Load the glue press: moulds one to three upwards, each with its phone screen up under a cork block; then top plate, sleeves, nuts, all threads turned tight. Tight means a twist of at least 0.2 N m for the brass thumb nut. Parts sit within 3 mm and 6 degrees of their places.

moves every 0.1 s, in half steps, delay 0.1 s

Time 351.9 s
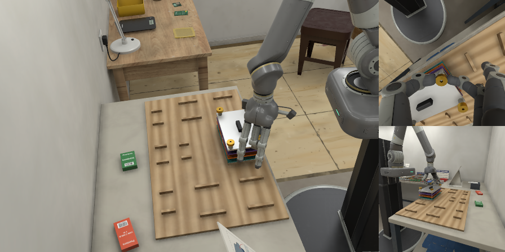C540 R542718484500600500446500416020t500476658i530599675m500519660r470598675e591565505

R500500500500526500500t500499500i500502499m500501500r500504499
Rt500498500m500502500r500503499
Rt500497500m500503500
Rt500496500m500504500
R500500500t500496500
Rt500498500i500507496m500503500r500507496
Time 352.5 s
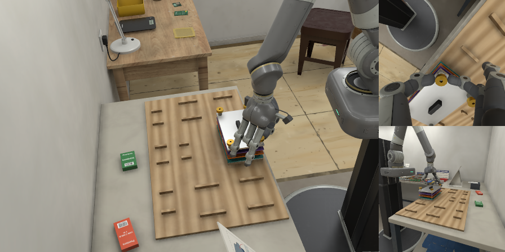C540 R542718484500600500429500429026t500473658i530601674m500523660r470601674e591565504

Ri500515491r500514491
Ri500515490r500515490
Ri500511492r500514490
R500500500500468500500i500505496r500511491
R500500500500426500500i500506495
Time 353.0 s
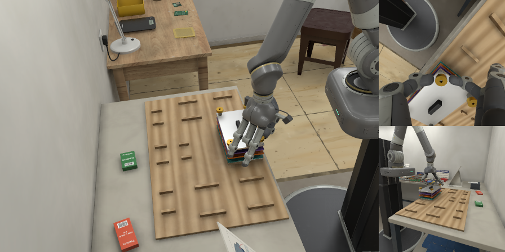C540 R542718484500600500430500429031t500471657i530614666m500526660r470617664e591565504

R502500500500404500500r500504496
R502500500500398500500i500505496r500503498
R502500500500396500500i500505496
R500500500500398500500i500505496
R500500502500398500500t500501500i500505495
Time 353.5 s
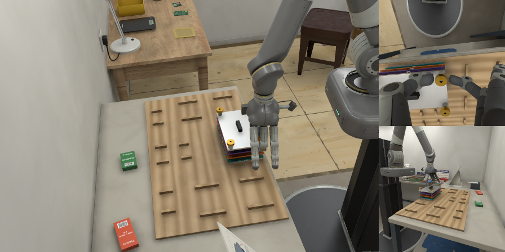C540 R543718484500600500509500400031t500471658i530620661m500526660r470625657e590565509

R500500502500400500500
R500500502500400500500i500504496
R500500500500398500500i500503497
R500500500500398500500i500503497
R500500502500400500500t500501501i500504496m500498500
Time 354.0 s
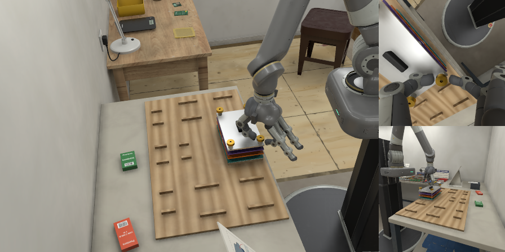C540 R543718484500600500588500453031t500472657i530621661m500526660r470625657e588566515

R500500502500430500500t500505501m500495500
R500500500500474500500t500505500
Rt500505500m500495500
Rt500499500m500495500
Rt500500499i500505496m500496498
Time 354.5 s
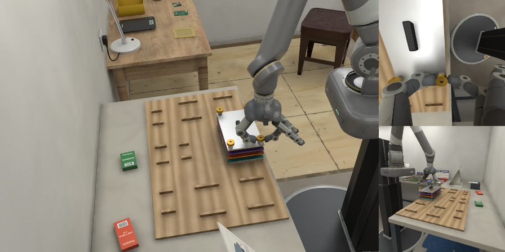C540 R543718484500600500600500502022t500476658i530620661m500521661r470625657e587567519

R502500500500504500500t500504497i500501499m500491495r500496503
R500500500500534500500t500508495i500497502m500486492r500493506
R500498498500574500500t500509495i500493506r500493506
R500498498500596500500t500510496i500493505m500485493r500492506
R498498499500600500500i500495503r500492506
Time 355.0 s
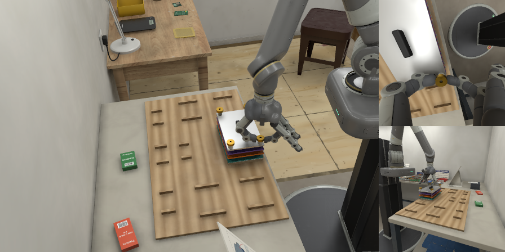C540 R543718484500600500596500474019t500476657i530614666m500518659r470619662e588567517

R498498500500600500500i500496503r500492506
R498498500500602500500i500493504r500492505
R500498498500602500500r500492505
R498498499500600500500i500497502r500493504
R498498500500600500500i500496502r500493504
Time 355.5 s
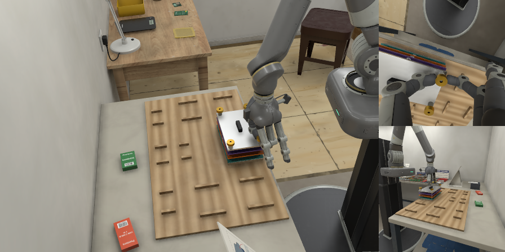C540 R543718484500600500532500405019t500477658i530605672m500519660r470606671e589566510

R498498500500602500500
R498498500500602500500i500498501r500496502
R498498500500600500500t500508496i500498501m500486493r500497501
R500500500500570500500t500504498i500499500m500494497r500499500
R500498500500528500500t500499500i500501500m500500501r500502499
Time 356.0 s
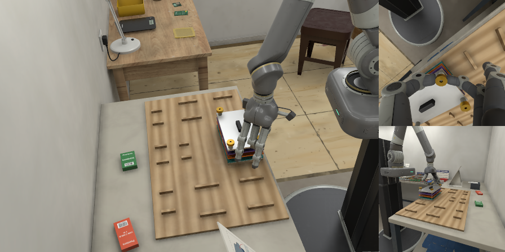C540 R542718484500600500439500421019t500477658i530602674m500519660r470599675e591565505

Rt500498500i500501499m500502500
R500500500t500497500m500503500
Rt500497500m500504499
Rt500495500i500509495m500506499r500509495
Rt500497500i500515491m500504500r500516490
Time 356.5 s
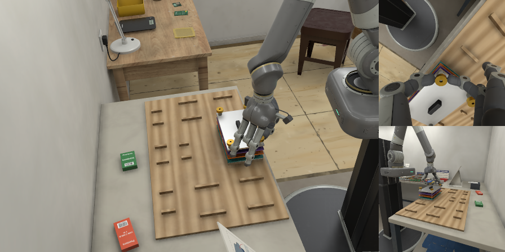C540 R542718484500600500430500429025t500473658i530601673m500522660r470601674e591565504

Rt500499500i500516489r500516490
Ri500513490r500512491
Rt500501500i500510492r500508493
R500500500500478500500
R500500500500436500500i500503497
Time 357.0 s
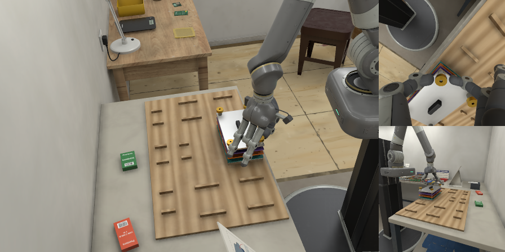C540 R542718484500600500430500429031t500471658i530621660m500526660r470618663e591565504

R502500500500406500500i500501499r500505496
R502500500500398500500
R500500502500400500500r500505496
R500500502500400500500r500504496
R500500500500400500500
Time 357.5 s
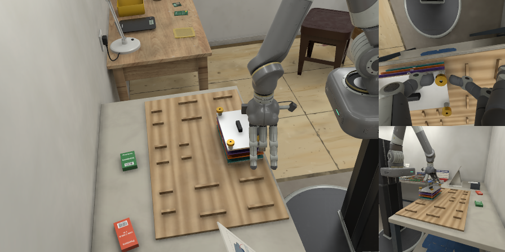C540 R543718484500600500504500400031t500472658i530625657m500526660r470622659e590565509

R502500500500400500500
R502500500500400500500
R500500502500398500500
R500500502500398500500
R500500502500400500500e494504518
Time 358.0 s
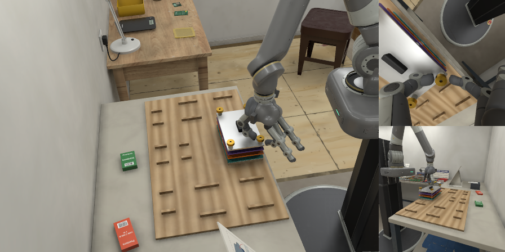C540 R543718484500600500586500448031t500472658i530625657m500526660r470625657e588566515

R500500500500424500500t500505500m500495500
R500500500500464500500
Rm500495500
Rt500499500m500495500
R500500500500504500500t500498500m500495500
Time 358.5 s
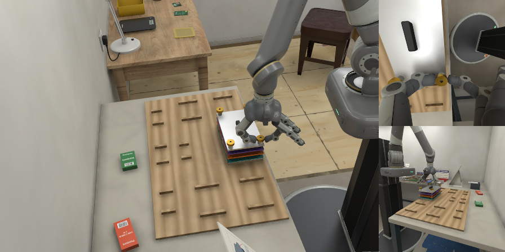C540 R543718484500600500600500501023t500475658i530625657m500521660r470625657e587567519

Rt500501499i500499501m500497498r500499501
R500500500500524500500t500505497i500495504m500492495r500494505
R500500500500566500500t500509496i500493506m500487492r500493506
R500498498500594500500t500509496i500493506m500486493r500492506
R498498499500600500500t500510496i500492506m500486493r500492506
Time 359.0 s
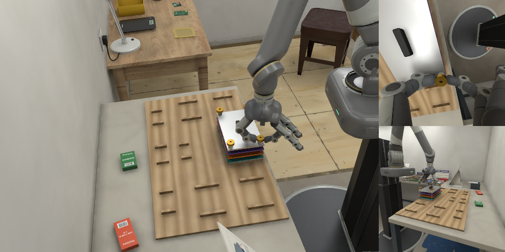C540 R543718484500600500597500476020t500476657i530621660m500519659r470620660e588567517

R498498499500600500500i500492506m500486493r500492506
R498498500500600500500i500492506r500492505
R498498500500600500500i500492505m500485493r500492505
R498498500500600500500i500492505r500492505
R498498500500600500500r500492505
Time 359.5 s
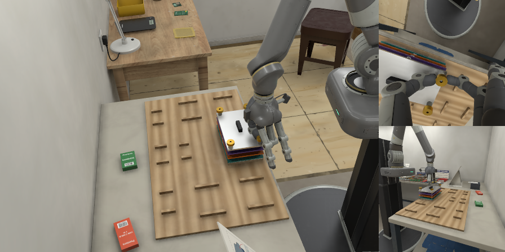C540 R543718484500600500535500406019t500477657i530609669m500519660r470608669e589566510

R498498500500600500500i500494503r500492504
R498500500502600500500r500492504
R500500500502600500500
R500498500500578500500t500504498i500501500m500492496r500499501
R500498500500538500500t500501500i500503499m500499500r500504498
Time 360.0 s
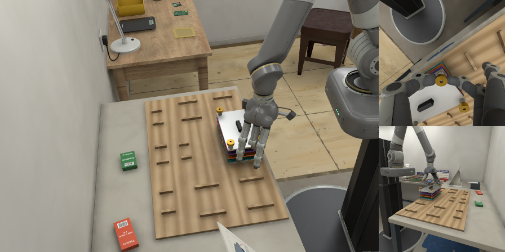C540 R542718484500600500442500418019t500477657i530600674m500519660r470597675e591565504

Rt500499500m500501500
R500500500t500497500m500502500
Rt500496499m500503499
Rt500495500i500506496m500506499r500507496
Ri500511492m500505500r500514491
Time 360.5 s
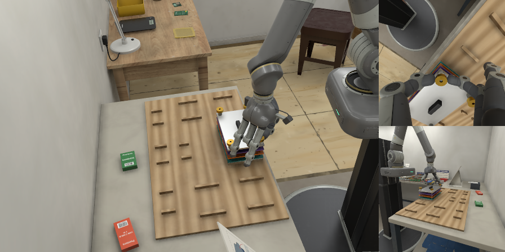C540 R542718484500600500430500429025t500473658i530603673m500521660r470601673e591565503

Rt500499500i500516488r500516490
Rt500501500i500514490r500513491
R500500500500498500500i500510492r500510492
R500500500500464500500i500506495r500507494
R500500500500422500500r500505496
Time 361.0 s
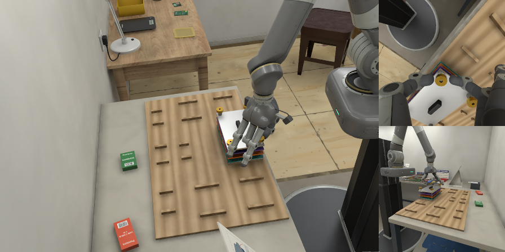C540 R542718484500600500430500429031t500471657i530621660m500526660r470619661e591565503

R502500501500402500500
R502500501500398500500
R500500500500398500500
R500500500500398500500
R500500500500396500500
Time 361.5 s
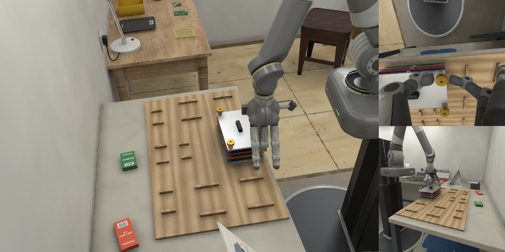C540 R543718484500600500511500401031t500472657i530624657m500526660r470624657e590565508

R502500500500398500500
R500500502500398500500
R500500502500398500500
R500500502500398498500
R500500500500400500500t500502500m500497500
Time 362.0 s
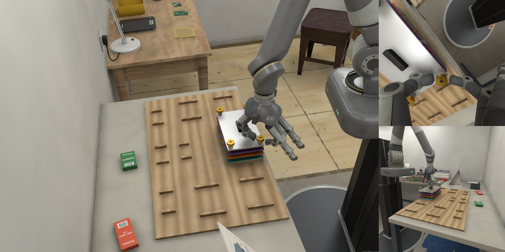C540 R543718484500600500589500455031t500472657i530624657m500526660r470624657e588566515

R500500500500434500500t500505500m500495500
R502500500500478500500m500495500
Rm500495500
Rt500498500m500495500
Rt500500499m500497499
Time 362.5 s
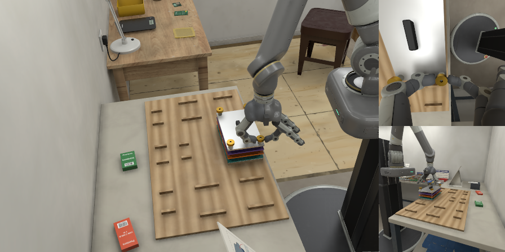C540 R543718484500600500600500503023t500475658i530624657m500521660r470624657e587567519

R500500500500504500500t500507496i500496504m500487493r500496504
R498500500500536500500t500515492i500493506m500478486r500493506
R498500500500578500500t500518491i500493506m500474483r500493506
R500498498500598500500t500516492i500492506r500492506
R500498500500602500500t500517492i500492506m500473484r500492506
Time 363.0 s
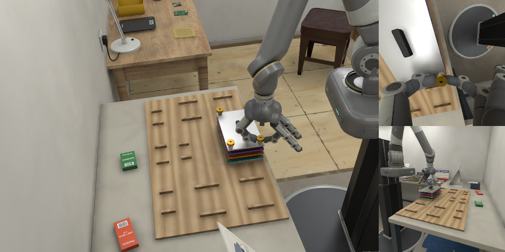C540 R543718484500600500596500474018t500477656i530619662m500518659r470619662e587567517

R500498500500602500500i500492506r500492506
R500498500500604500500i500492505r500492505
R500498500500602500500t500517491i500493505r500493505
R500498500500602500500
R500498500500602500500i500496502r500496502
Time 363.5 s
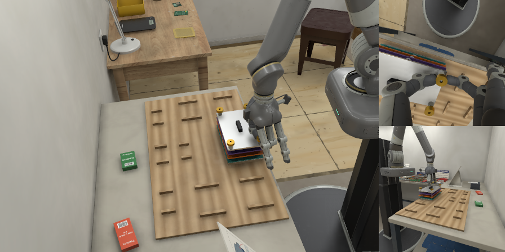C540 R543718484500600500531500405018t500477657i530607671m500518659r470607671e589566510

R500498500500602500500i500501499r500501499
R500498500500602500500
R500498500500598500500t500515492i500499501m500476486r500499500
R500498500500566500500t500506497i500497502m500489495
R500498500500526500500t500499500i500497502m500499500r500498502
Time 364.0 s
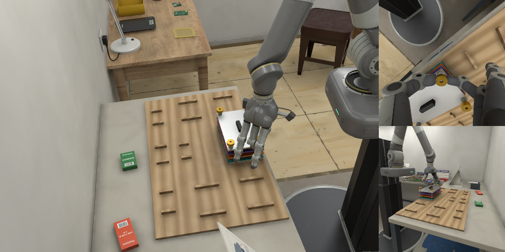C540 R542718484500600500438500421018t500478657i530606671m500518659r470606671e591565504

Rt500498500m500501500
Rt500497500m500502500
Rt500497500m500503499r500499500
R500500500t500495500i500509494m500506499r500505496
Ri500514490m500505500r500516489
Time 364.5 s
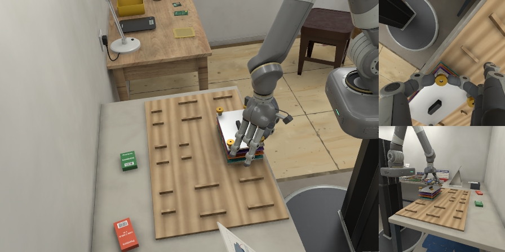C540 R542718484500600500430500429024t500474657i530604673m500521660r470603674e591565503

Rt500499500i500514490r500516489
Rt500500501i500512490
Ri500508493r500513490
R500500500500474500500i500505496
R500500500500430500500i500503497
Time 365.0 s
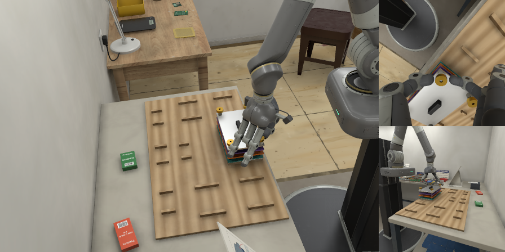C540 R542718484500600500430500429032t500471658i530619662m500526660r470616665e591565503

R502500500500404500500i500505496r500505496
R502500500500400500500
R502500500500400500500
R500500500500398500500
R500500502500398500500
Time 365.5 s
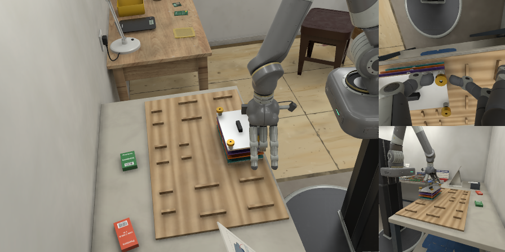C540 R543718484500600500506500400032t500471658i530624657m500526660r470624657e590565508

R500500502500400500500
R500500500500400500500
R500500500500398500500
R500500502500398500500
R500500502500400500500t500501500m500499500
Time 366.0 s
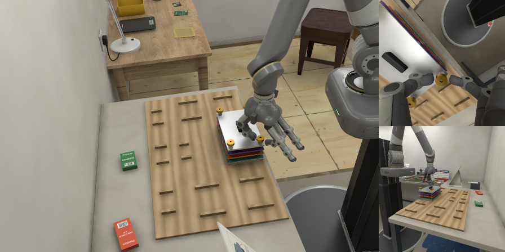C540 R543718484500600500587500451032t500471658i530624657m500526660r470625657e588566515

R500500500500428500500t500505500m500495500
R500500500500470500500
Rt500505500m500495500
Rm500495500
Rt500498500m500495500
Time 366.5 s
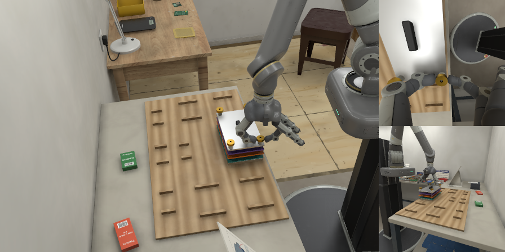C540 R543718484500600500600500502023t500475658i530624657m500522660r470625657e587567519

R500500500500502500500t500502498i500499501m500494497r500498501
R500500500500530500500t500510494i500495504m500483490r500495504
R500500500500570500500t500517490i500493506m500475483r500493506
R500500498500594500500t500517490i500492506m500474483r500492506
R500498498500602500500t500518491i500492506m500473484r500492506
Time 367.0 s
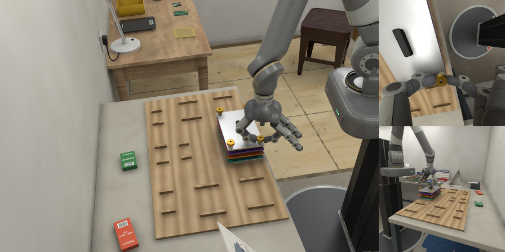C540 R543718484500600500597500475018t500477657i530620661m500518659r470620660e587567517

R500496500500602500500i500492506r500492506
R500498500500602500500i500492505r500492505
R500498500500600500500i500492505r500492505
R498498500500600500500i500492505r500492505
R498498500500602500500i500492505m500473483r500492505
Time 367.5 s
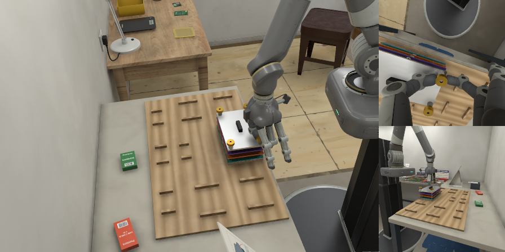C540 R543718484500600500534500406018t500477657i530608669m500518659r470608669e589566510

R500498500500602500500i500492504r500492504
R500498500502600500500
R498498500502600500500m500474484r500495502
R498498500500574500500t500508496i500501500m500486493r500501500
R500498500500532500500t500499500i500503499m500499500r500503499
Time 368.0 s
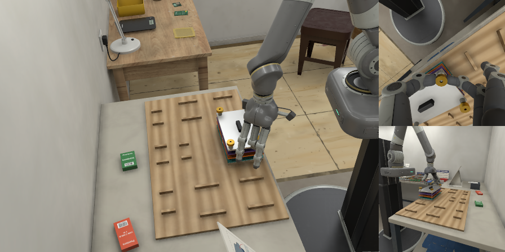C540 R542718484500600500441500419018t500477657i530598675m500518659r470597675e590565504

R500498500500508500500t500498500m500501500
R500500500t500498500m500502500
Rt500497499m500503499
Rt500496500i500508495m500506500r500509495
Rt500495500i500515490r500516490
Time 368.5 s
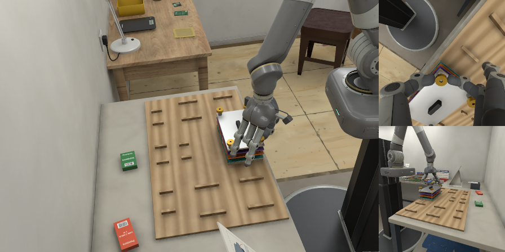C540 R542718484500600500429500429025t500473657i530601674m500522659r470600674e591565504

Rt500499500i500516489r500516489
Ri500515490r500514490
Ri500510492r500510492
R500500500500480500500i500507495r500507494
R500500500500438500500t500500501i500504497
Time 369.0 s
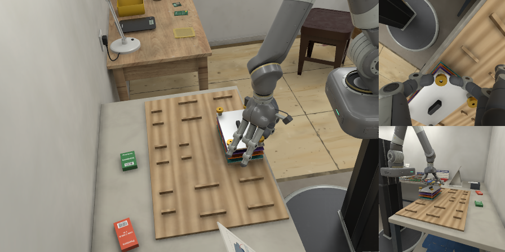C540 R542718484500600500431500427031t500472657i530621659m500526660r470622660e591565504

R502500500500408500500r500505496
R502500500500398500500
R502500500500398500500r500503497
R500500500500398500500
R500500502500398500500
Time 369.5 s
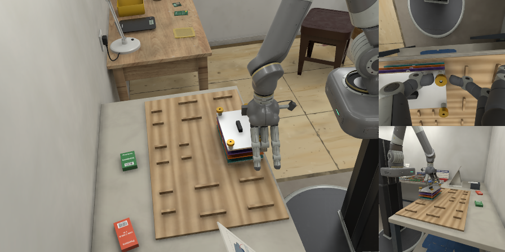C540 R543718484500600500513500401032t500471658i530625657m500526660r470625657e589565508

R500500502500398500500
R500500500500398500500
R500500500500398500500
R500500502500398500500
R500500502500398500500
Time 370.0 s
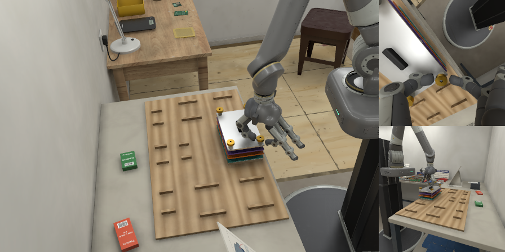C540 R543718484500600500590500457032t500471658i530624657m500526660r470624657e588566515

R500500500500418500500t500505500m500495500
R500500500500460500500
Rt500505500m500495500
R502498500500502500500t500503500m500495500
Rt500498500m500495500
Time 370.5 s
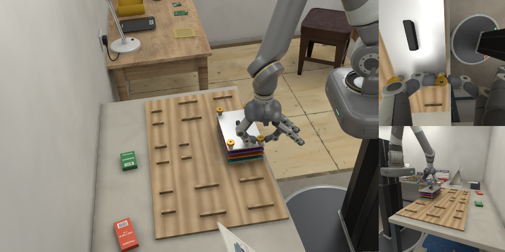C540 R543718484500600500600500503023t500476658i530624657m500521660r470624657e586568519

R500500500t500501498m500496498
R500500500500520500500t500509495i500497503m500486492r500495505
R500500500500556500500t500516491i500493506m500477485r500493506
R500500500500582500500t500518490i500491508m500474483r500493506
R500498498500590500500t500518490i500492506m500473483r500492506
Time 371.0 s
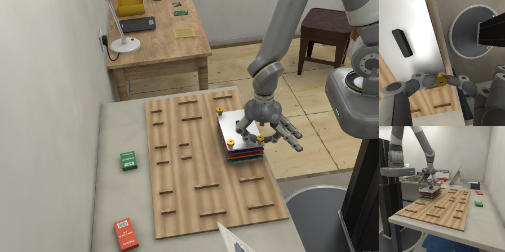C540 R543718484500600500597500474018t500477657i530620661m500518659r470620661e587567518

R500498498500590500500t500518491i500491506m500473484r500492506
R500498500500590500500i500494504r500492506
R500498500500588500500i500498501r500492505
R500498500500590500500r500492505
R500498500500590500500
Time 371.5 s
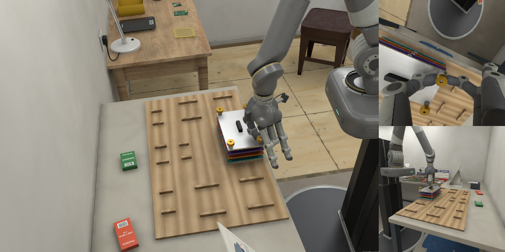C540 R543718484500600500543500410018t500477657i530604673m500518659r470608670e588566511

R498498499500590500500r500493504
R498498500500590500500
R500498500500590502500
R500498500500572502500t500510495i500503498m500484492r500499500
R500498500500536500500t500501500i500501500m500498500r500502499
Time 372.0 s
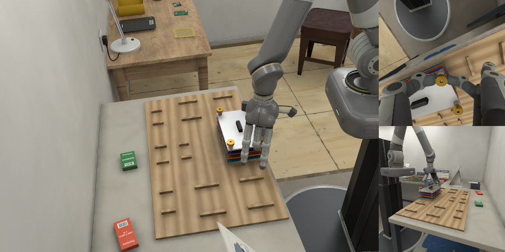C540 R542718484500600500460500408018t500477657i530602674m500518659r470600674e590565506

Rt500499500m500501500r500503498
Rt500498499m500502499
Rt500497499m500502499
Rt500495500i500505497m500505499r500506497
R500500500t500495500i500513491m500505500r500513492
Rt500498500i500515489r500516489
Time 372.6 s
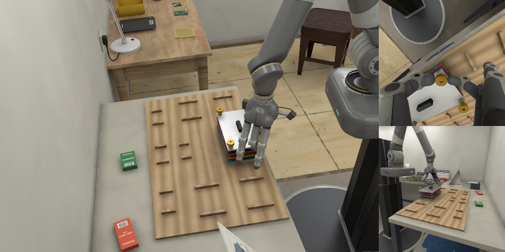C540 R542718484500600500452500412026t500473657i530604673m500522659r470604672e590565505

Ri500509493r500513490
Rr500510492
R500500500500490500500t500501501i500505496r500506495
R500500500500452500500i500512490r500504497
R500500500500420500500
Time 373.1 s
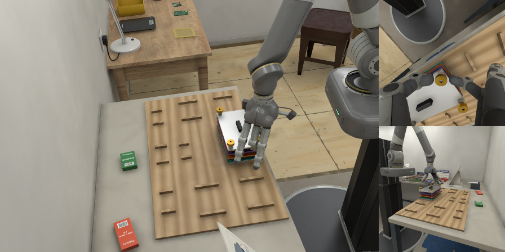C540 R542718484500600500455500411032t500471657i530614666m500526659r470623659e590565505

R502500500500408500500i500508493r500501499
R502500500500406500500i500503497
R500500500500406500500
R500500502500418500500t500505500m500496501
R500500502500456500500
